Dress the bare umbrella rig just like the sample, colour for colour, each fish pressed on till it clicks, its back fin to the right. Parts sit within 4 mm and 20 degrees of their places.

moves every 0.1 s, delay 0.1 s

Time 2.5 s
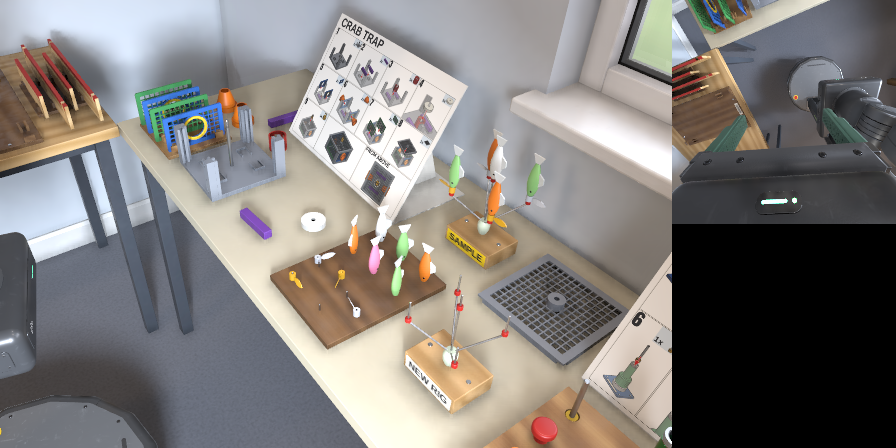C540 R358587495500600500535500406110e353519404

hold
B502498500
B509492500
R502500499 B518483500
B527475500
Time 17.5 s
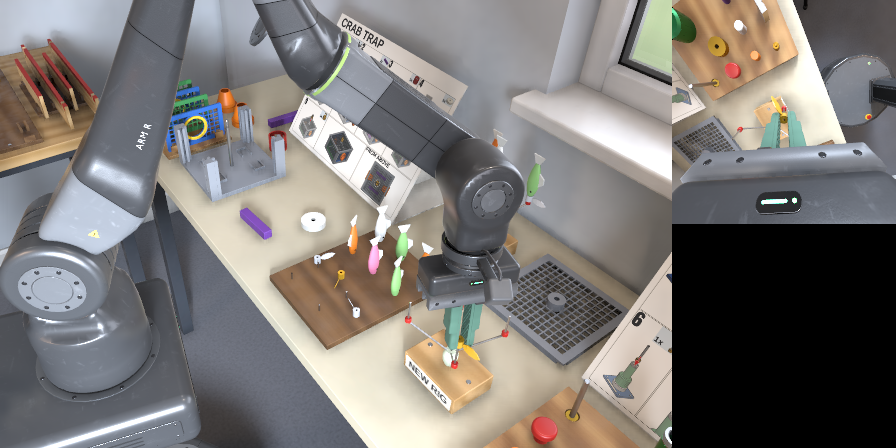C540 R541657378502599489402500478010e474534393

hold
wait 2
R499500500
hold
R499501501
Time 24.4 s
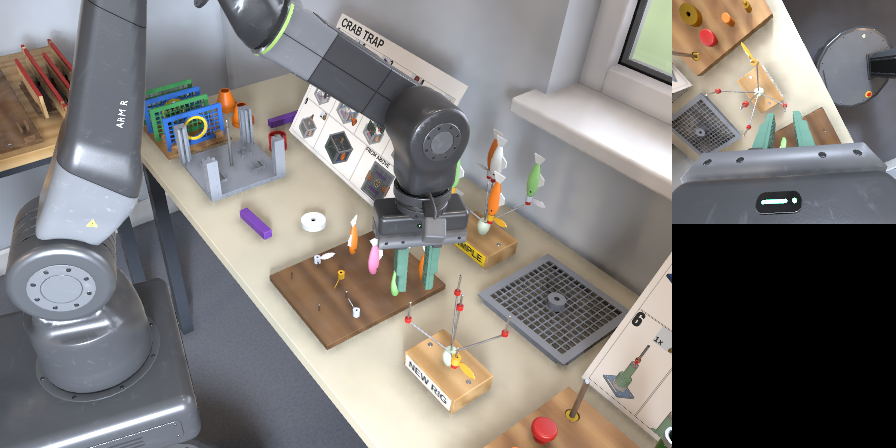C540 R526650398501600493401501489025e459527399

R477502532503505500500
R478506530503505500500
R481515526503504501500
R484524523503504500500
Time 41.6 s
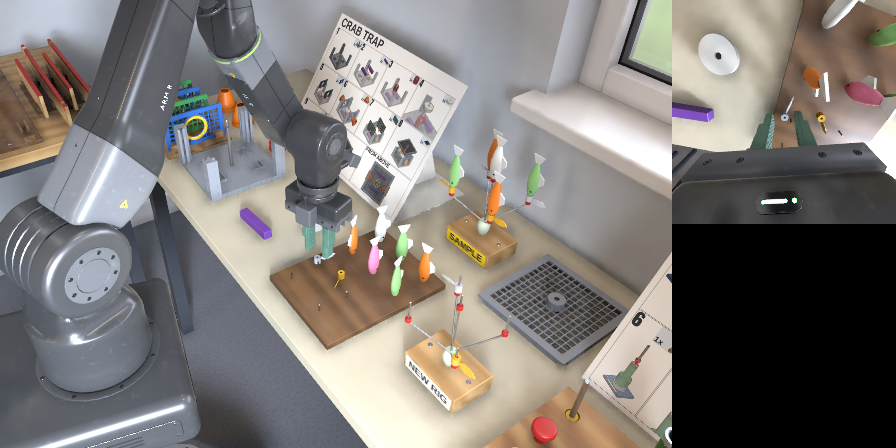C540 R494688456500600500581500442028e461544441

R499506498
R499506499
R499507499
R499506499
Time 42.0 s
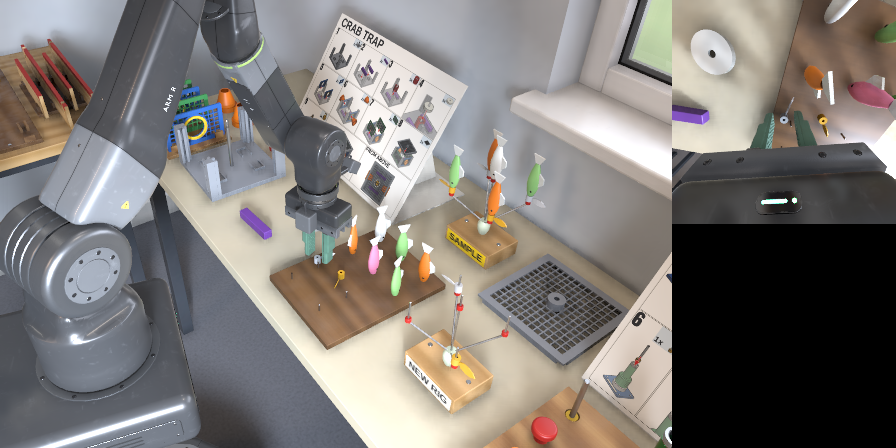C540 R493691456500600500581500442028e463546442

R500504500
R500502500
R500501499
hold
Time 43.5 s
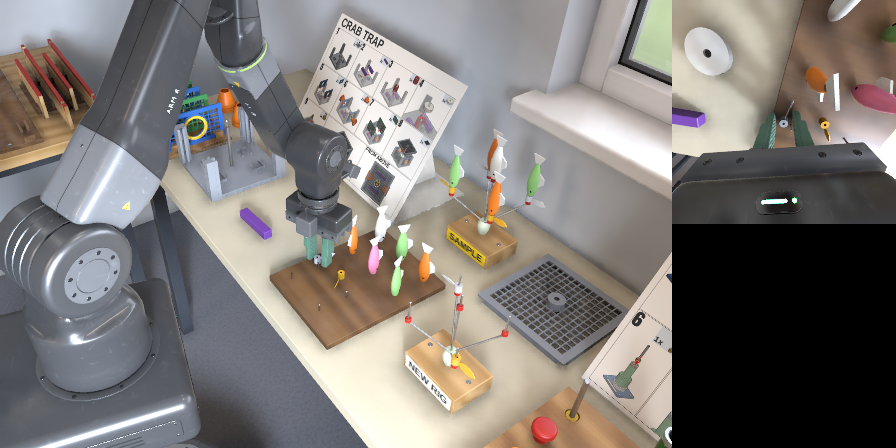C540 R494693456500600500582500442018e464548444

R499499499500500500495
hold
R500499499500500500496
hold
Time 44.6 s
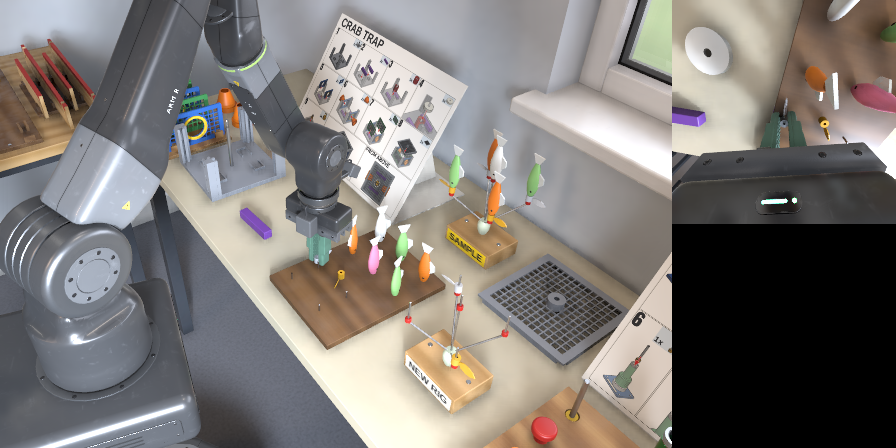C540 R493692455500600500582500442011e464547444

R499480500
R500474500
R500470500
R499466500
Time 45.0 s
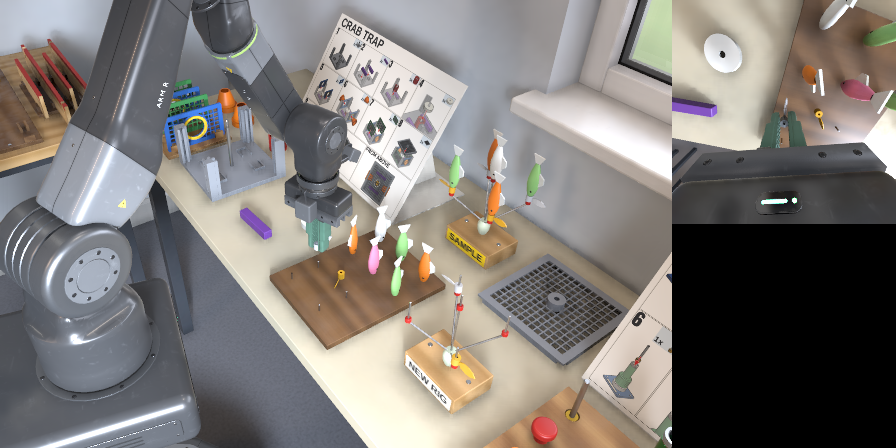C540 R493685456500600500582500442011e460542439

R499464499
R500464498500502500500
R502465496500505500500
R509469490500510500500
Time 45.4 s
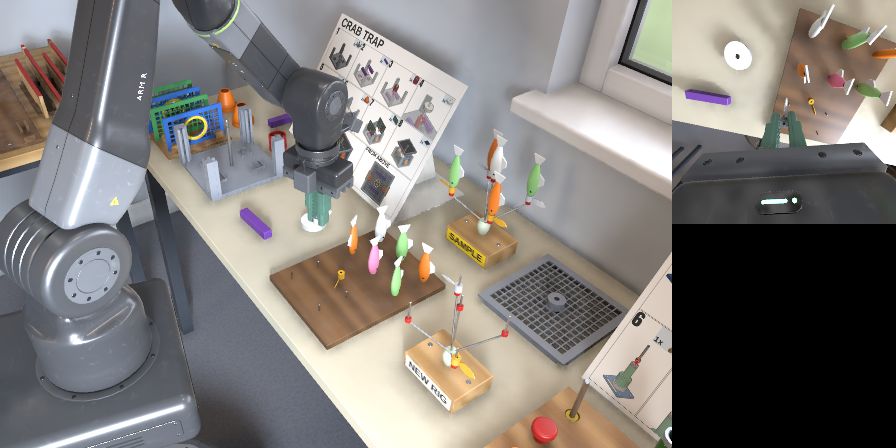C540 R494668456500600500580500441011e452533429

R516475484500515500500
R522482479500518500500
R524487476500519500500
R525489476500519500500
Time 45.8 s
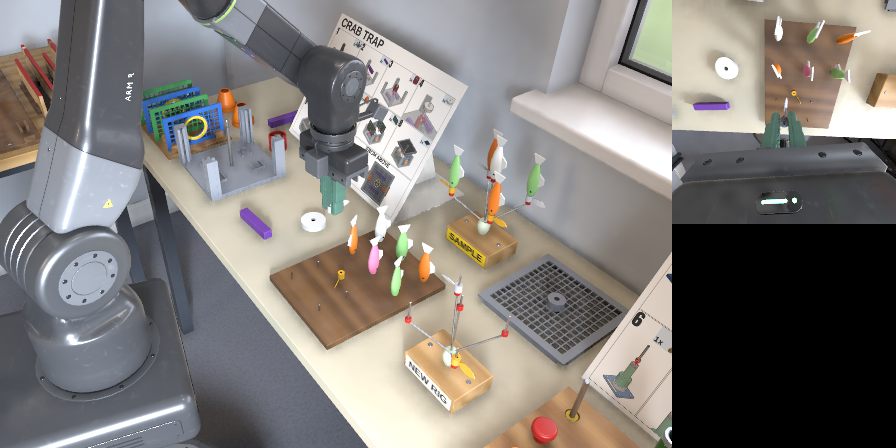C540 R501658449500600500565500424011e449529419

R525489477500519500500
R524490476499519500500
R524490477499518499500
R524490477500518499500
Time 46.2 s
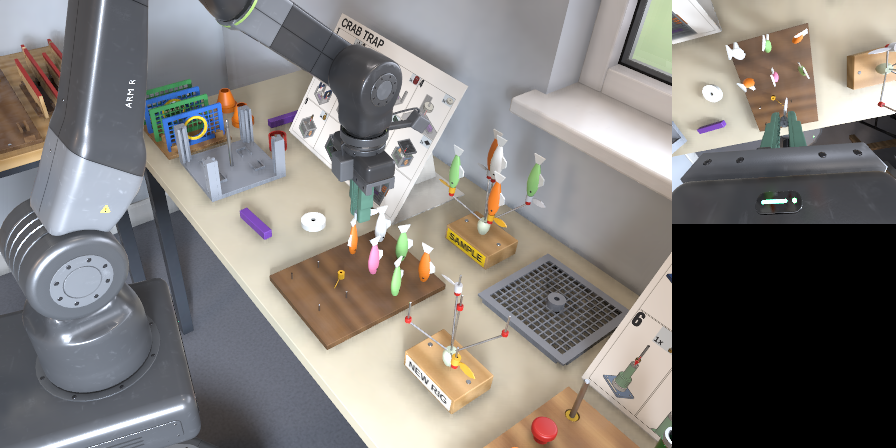C540 R512654438499600500541500409011e453528414

R525489476500519500500
R524490475500519500500
R523491476500518500500
R522491476499518500500
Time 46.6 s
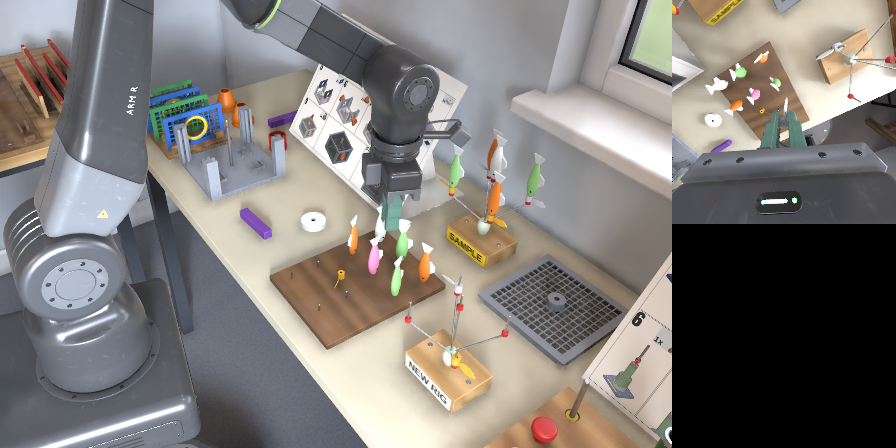C540 R521650430500600500517501402011e457528409

R522491475499519500500
R523493475500519499500
R523496475500518499500
R524498475500518500500
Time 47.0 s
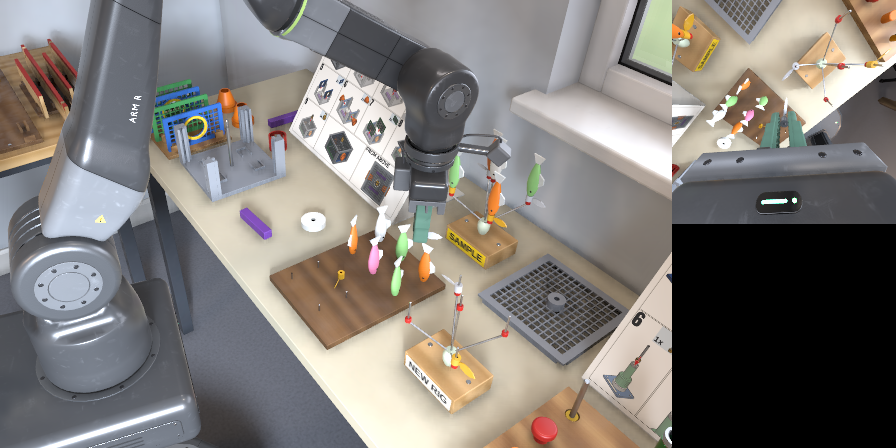C540 R533647418500600500486500401011e461529405

R525499475500519500500
R524499475499519500500
R524498474499518499500
R524499474500518499500
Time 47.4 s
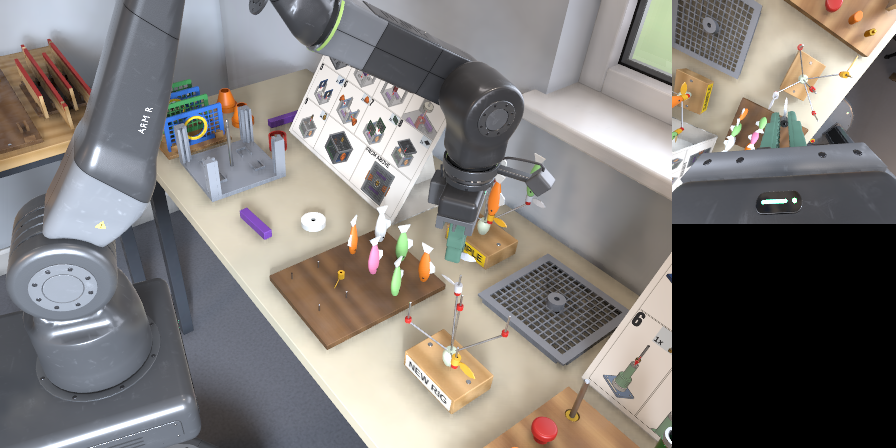C540 R544646407499600500459500409011e469532402

R525500475500518500500
R525501475500516500500
R525502476500512500500
R521507479500507499500
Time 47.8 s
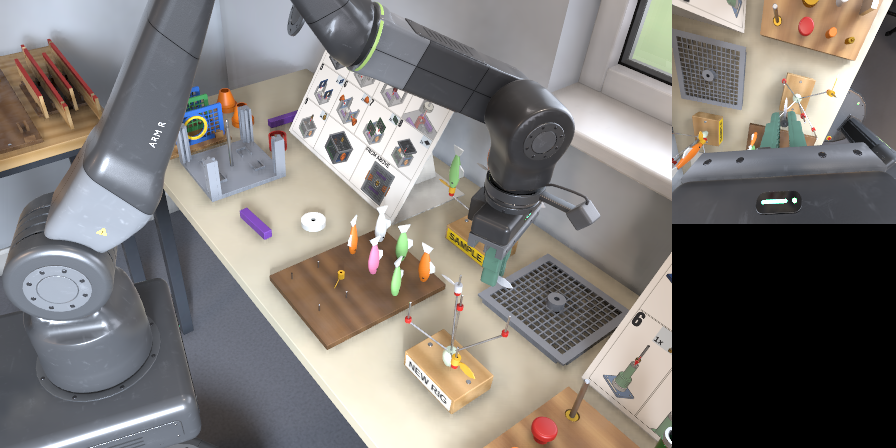C540 R555647396499600500438500422011e477536398

R515513483
R508517491
R503518497
R500515500
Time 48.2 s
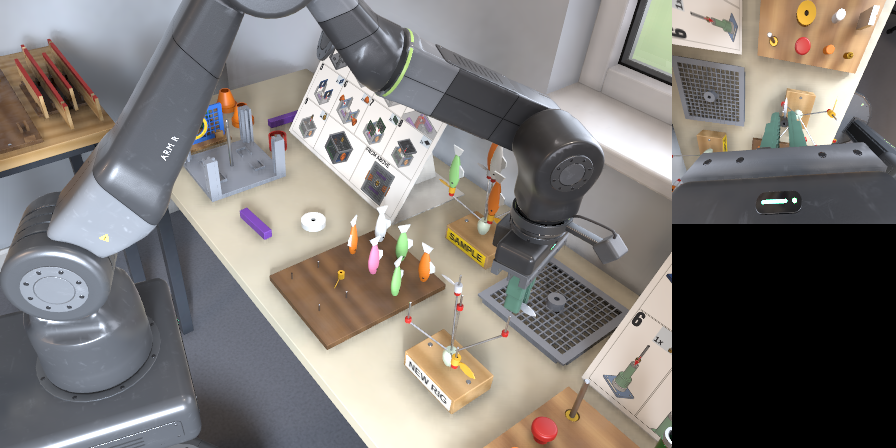C540 R561652390500600501435500424011e484541395

R499510500
R499504500
R499501500
hold
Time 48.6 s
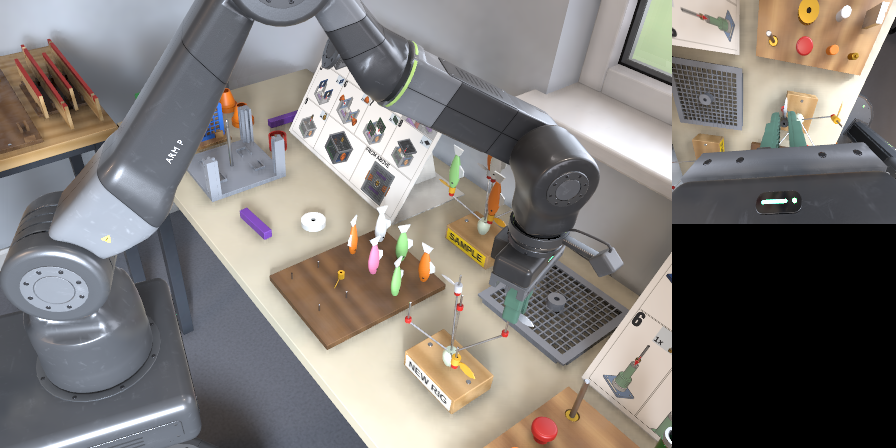C540 R561657390500600500435500424011e486543396

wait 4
R499499501
hold
hold
hold
R499500500500502500500
R499501500500507500500
R499501500500507500500
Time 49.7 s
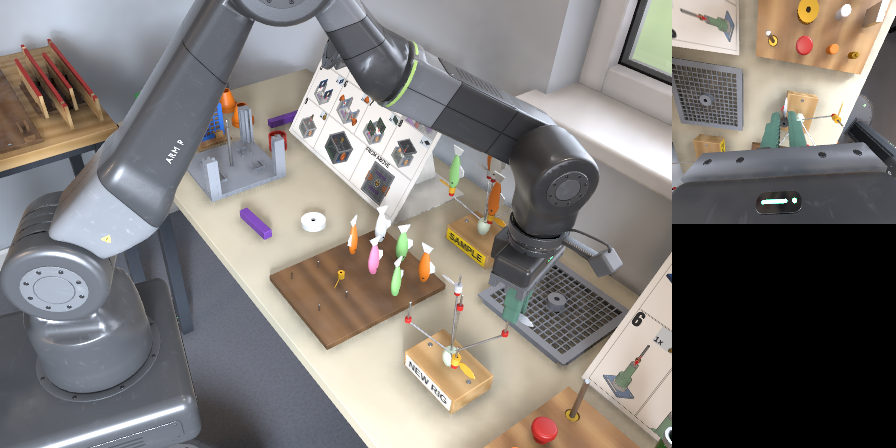C540 R561657390500600500433500426011e486543396

R499501500500504500500
R499502501
R499502501
R499502500
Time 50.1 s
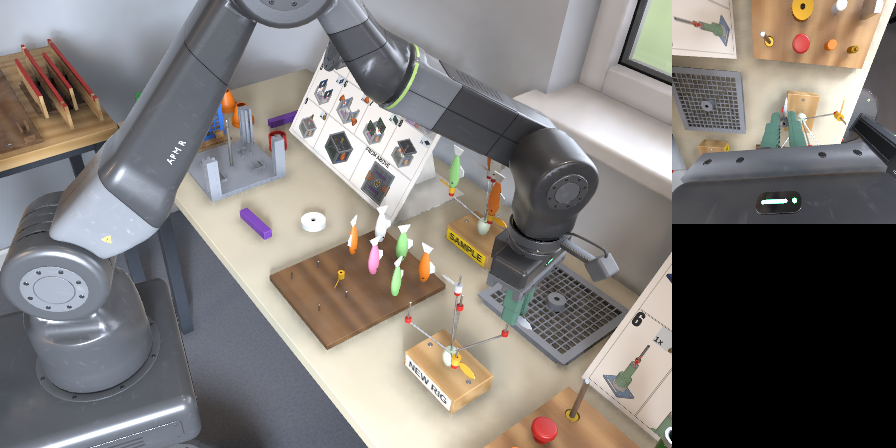C540 R561658391500600500429500430011e487544396

R499502499
R499502499
R499503500
R499504500
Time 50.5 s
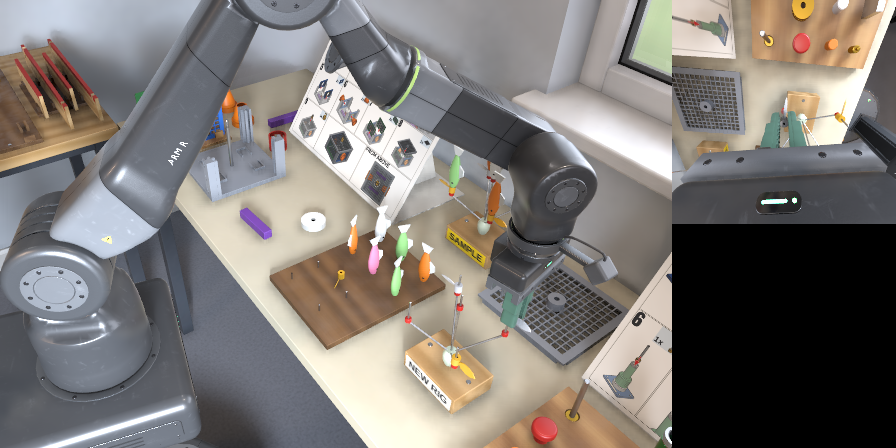C540 R561659390500600500429500429011e488544396

R499504500
R499504500
R499504500
R499505500
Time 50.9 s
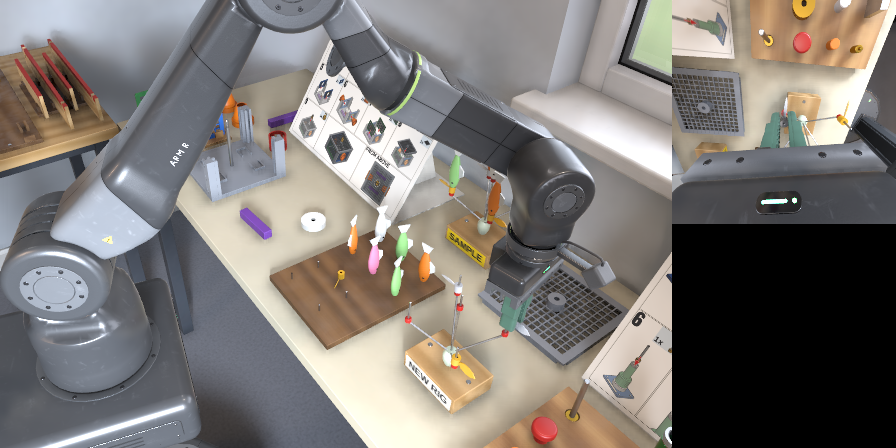C540 R561661390500600500429500429011e488545396

R499504500
R499504500
R499504500500500500497
R499504500
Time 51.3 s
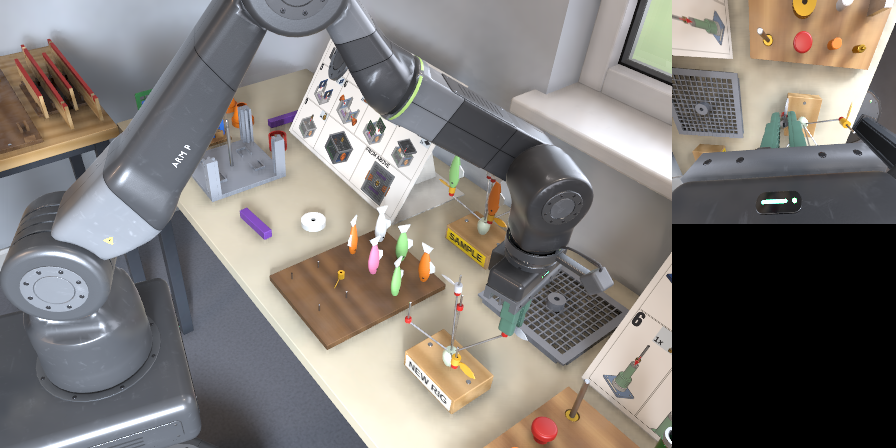C540 R561664390500600500429500429011e489546396

R499503500
R499503500
R499504500
R499503500
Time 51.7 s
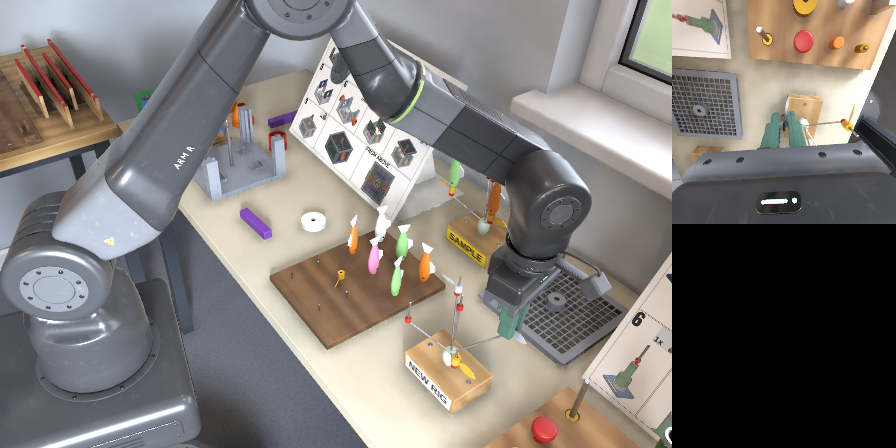C540 R561665390500600500429500429010e490547396

hold
hold
R499499500500500500514
hold
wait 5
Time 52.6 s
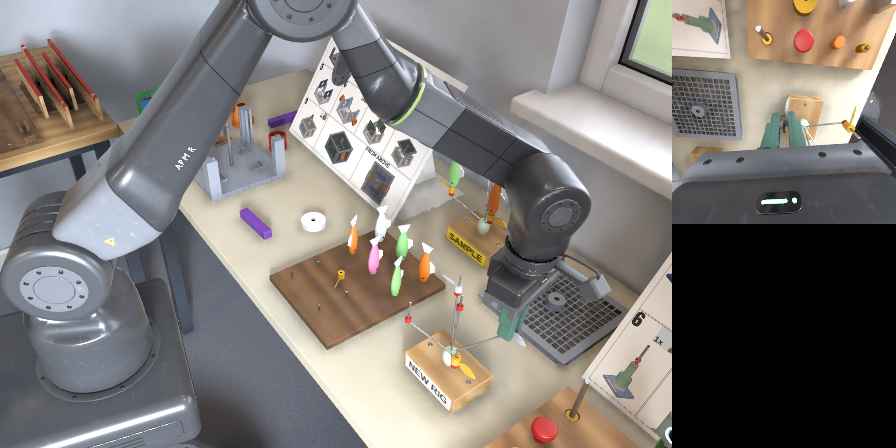C540 R561666390500600500429500429010e491547396

hold
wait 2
R499497500
R499493501
R499487501
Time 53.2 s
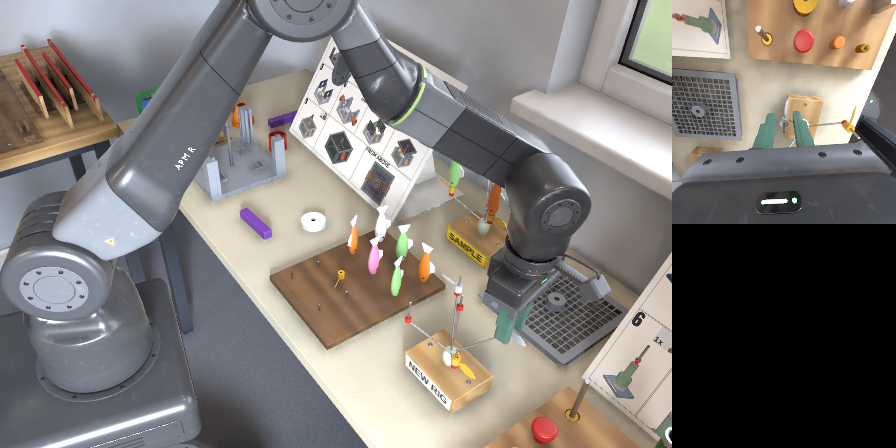C540 R561666390500600500429500429024e491547396

R499482501
R499476500
R498472501500499500500
R497469502500495500500
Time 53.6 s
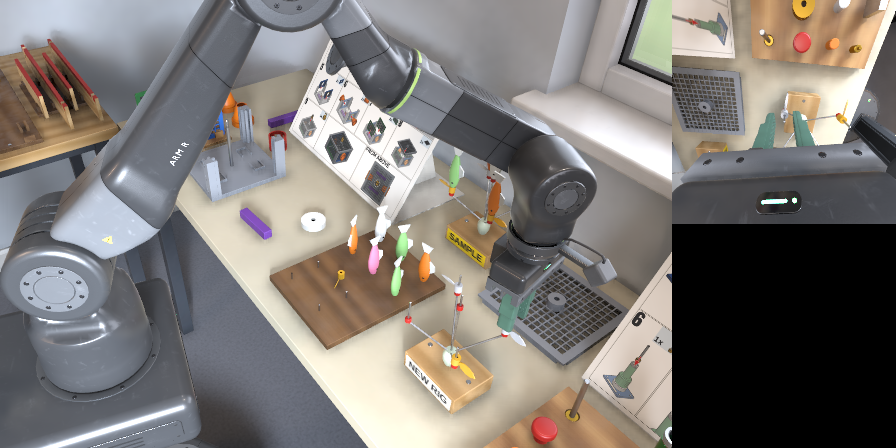C540 R561659391500600500429500429024e487544396

R493471505500491500500
R486479512500486500500
R479488518499483500500
R477495521499482500500
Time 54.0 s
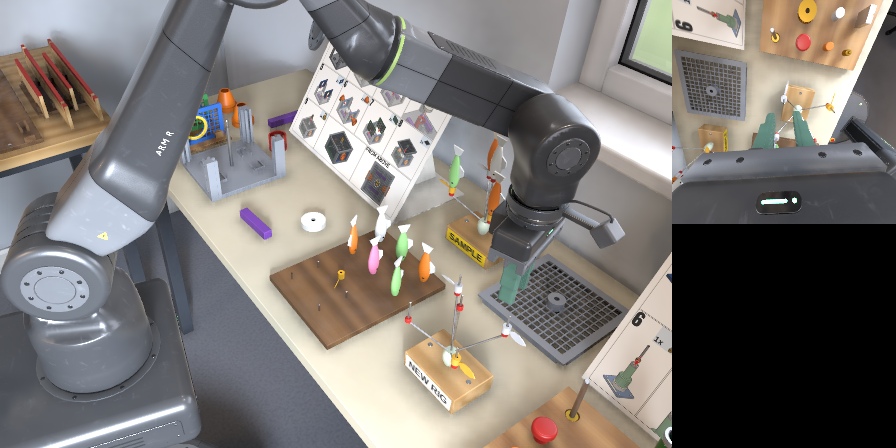C540 R558647393500600500439500421024e480539396

R476499522500482500500
R476502522501482500500
R475502522500481500500
R475502523500481500500
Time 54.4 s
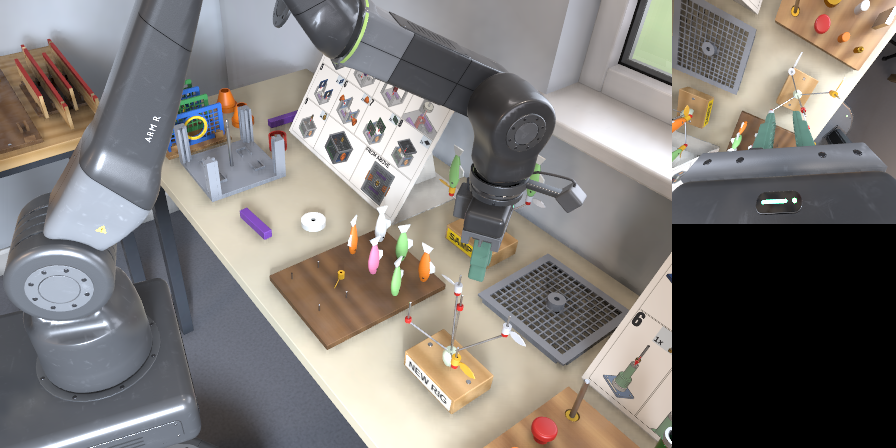C540 R548647402500600500462500407024e473534400

R474502523500482500500
R474504522500482500500
R475506521500482500500
R476507521501482500500
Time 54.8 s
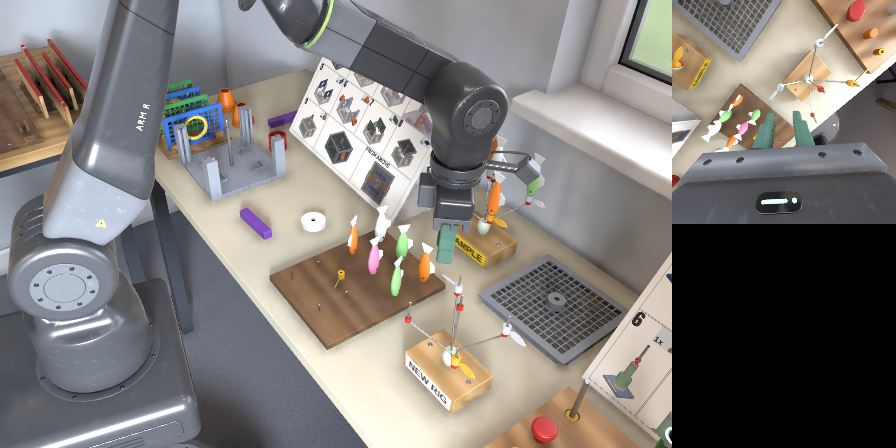C540 R538648412500600499489500401024e466531403

R476508521501482501500
R477509521500482501500
R477509521500482500500
R477509521500481500500
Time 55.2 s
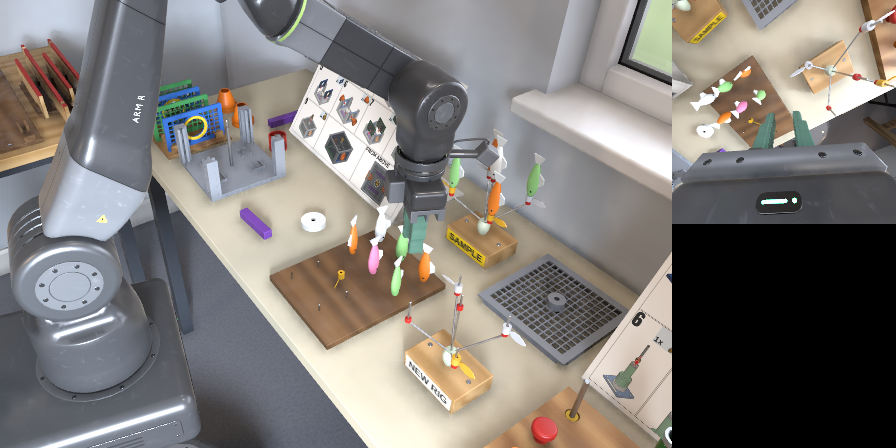C540 R528652421500600500517500401024e462530407

R477509521500481500500
R478509521500482500500
R478509521501482500500
R477509522501482500500
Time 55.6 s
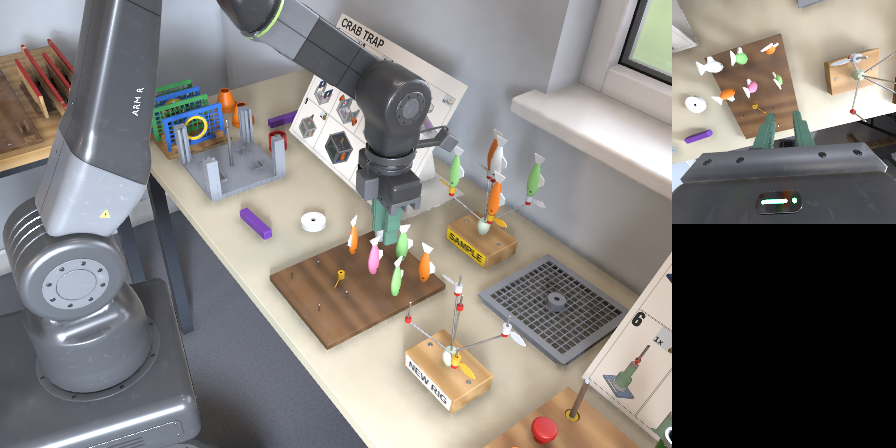C540 R519656431500600499543499410024e458530412

R478509522500482500500
R478511521500482500500
R480514520501483500500
R484520517501488500500
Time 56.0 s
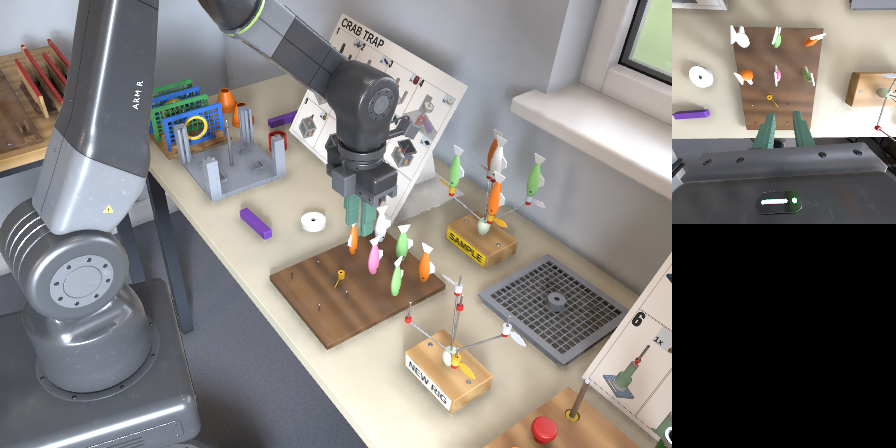C540 R509661440500600500566499425024e455530417

R488526513500493501500
R493530506
R497531501
R499530499
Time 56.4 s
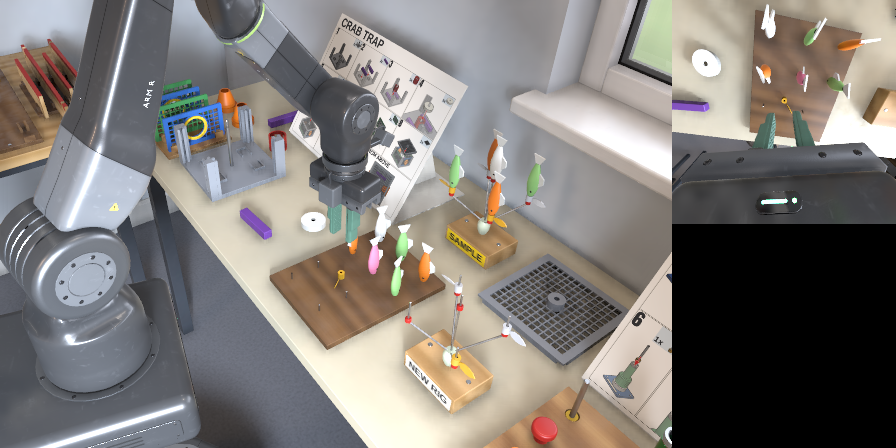C540 R504671446500600499575500434024e459535425

R499528499
R499524499
R500519500
R500513499
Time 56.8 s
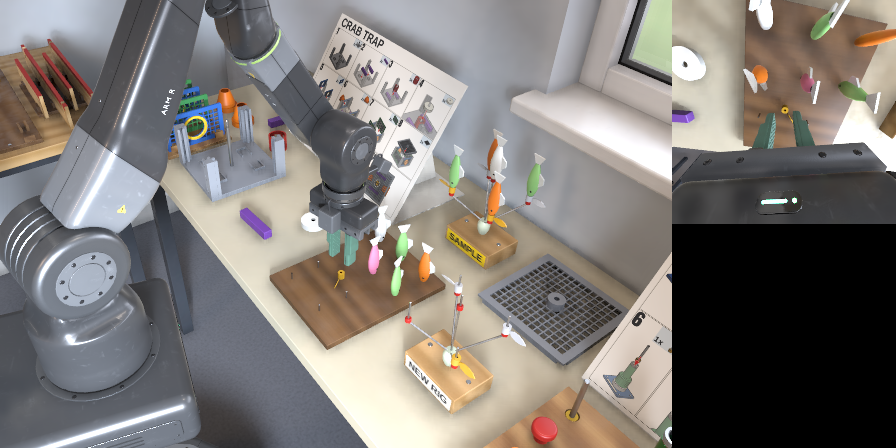C540 R504683446499600500575500434024e466542432

R499508499
R499504499
hold
hold
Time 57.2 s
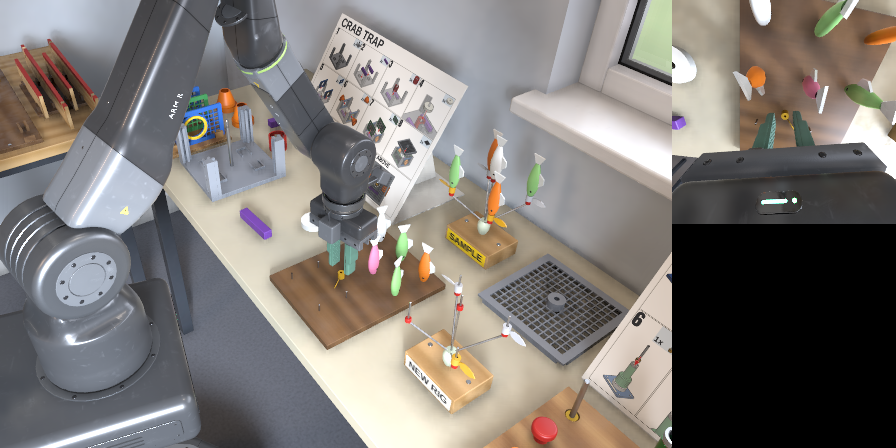C540 R504688446499600500575500434024e469545435

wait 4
R499499498
hold
hold
hold
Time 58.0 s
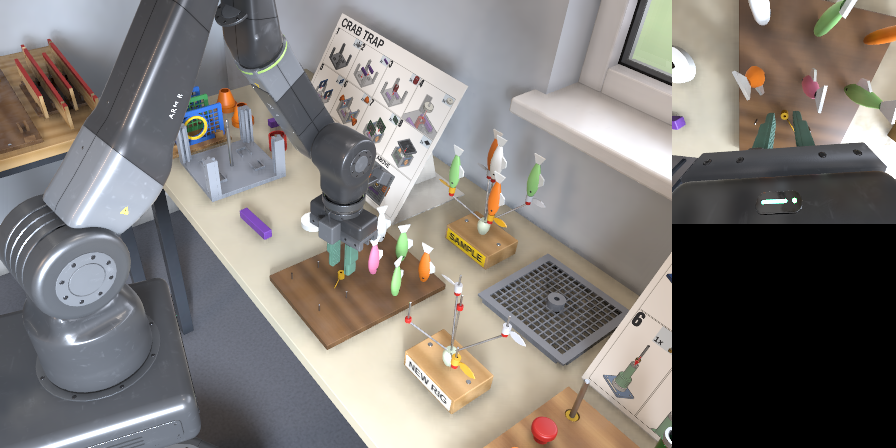C540 R504688446499600500575500434024e469544435

R500501499
R500503499
R499505499
R499506498
R499507498
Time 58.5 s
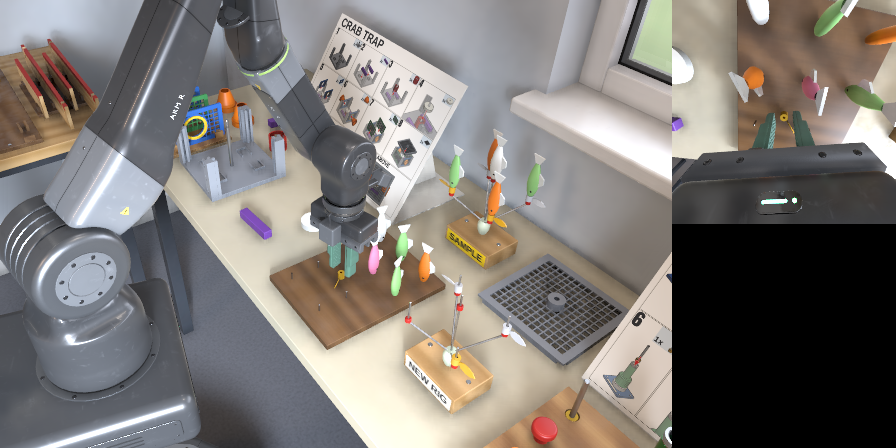C540 R504689446500600500575500434024e470545435

R500507498
R500506499
R500504500
hold
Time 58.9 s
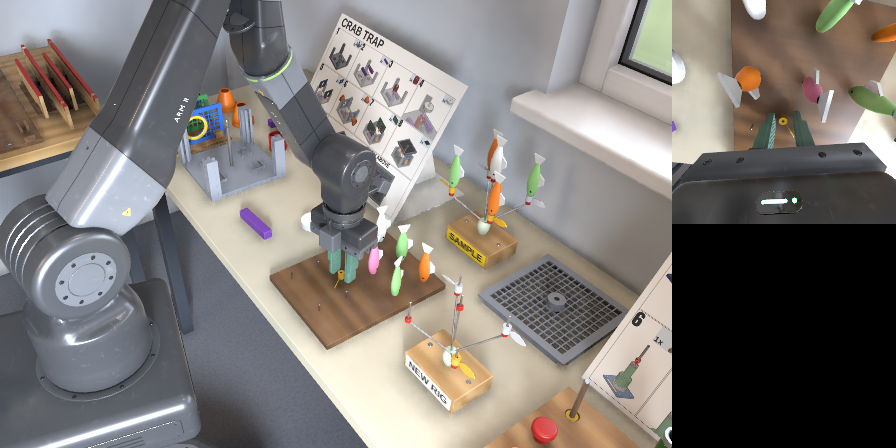C540 R504692445499600500575500434024e472548437

hold
R499499499
hold
hold
R499499499500500499495
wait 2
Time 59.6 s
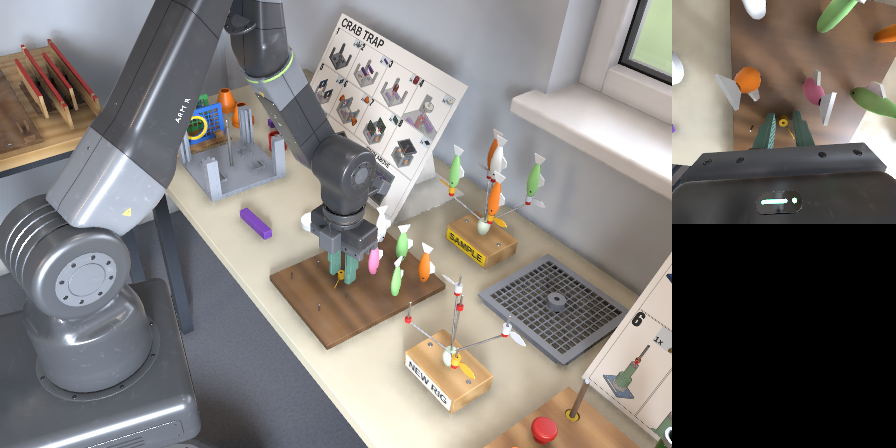C540 R504693445500600500575500434024e472548437

hold
R499500499500500500495
hold
R500499499500500500495
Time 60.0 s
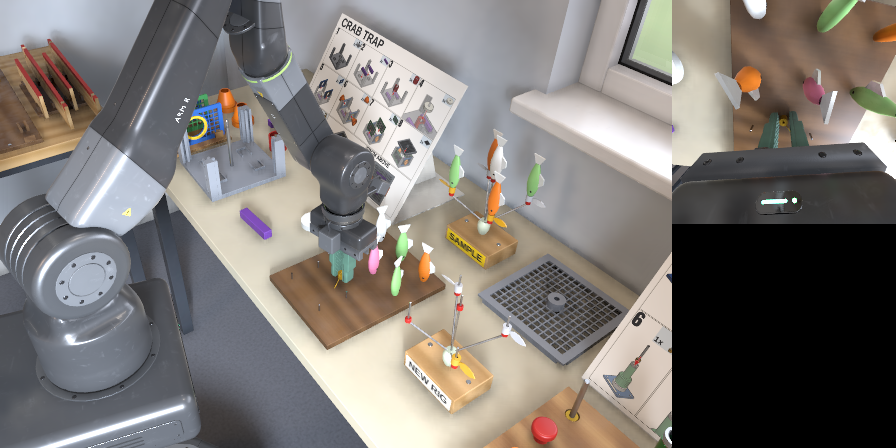C540 R504693445500600500575500434014e472548437

hold
R499499499500500500497
hold
hold
hold
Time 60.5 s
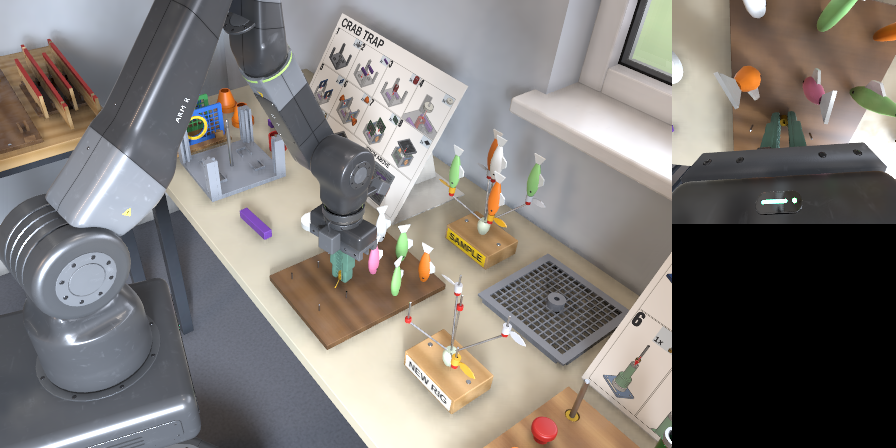C540 R504693445500600499575500434010e472548437

R500498500
R500495500
R499491499
R499488499
R499485499
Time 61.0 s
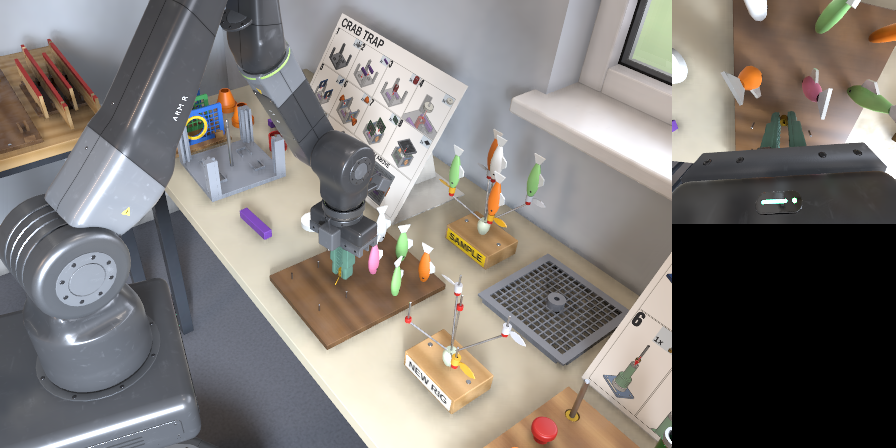C540 R504691445500600499575500434010e471547436

R499482500
R499480499500502500500
R500479499500505500500
R500479499501510500500
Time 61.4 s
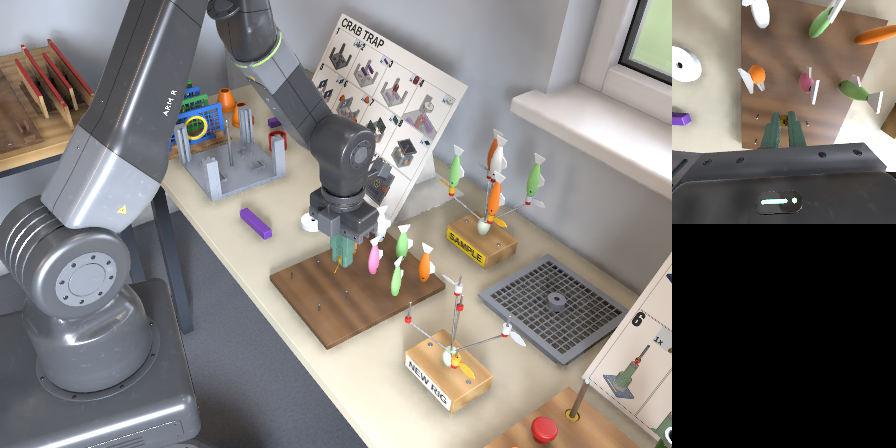C540 R504683445500600500573500432010e467542432

R499479499500516500500
R498479499500518500500
R499479499500518500500
R499479499500519500500
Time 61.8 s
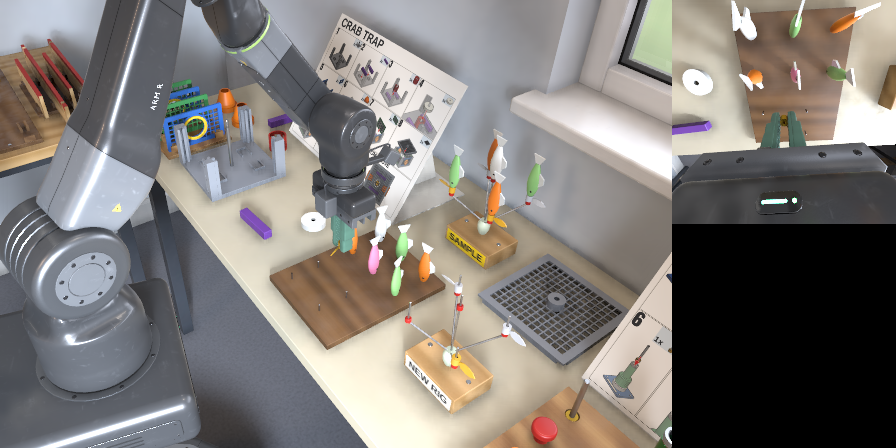C540 R504675445500600500559500419010e461536427

R500479498500519500500
R501479497500518500500
R502481494500518500500
R504482491500519500500
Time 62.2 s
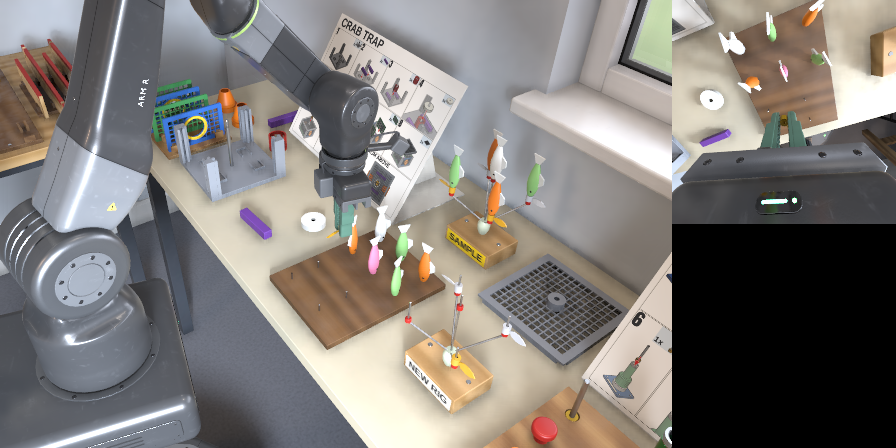C540 R504665444500600500531500405010e456532422

R506484487500519500500
R507487485500518500500
R507490483500518500500
R507492482500518500500
